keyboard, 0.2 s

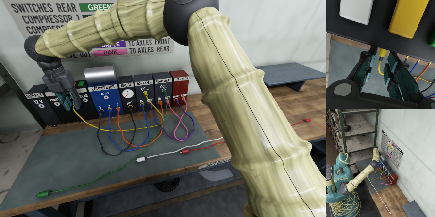R -399 359 485, -1 100 5, 97 0 24, 26. Head -4 39. Camera 499, 0 62 78, 100 0 0

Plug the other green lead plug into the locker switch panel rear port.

> d3 r12 s16 q3
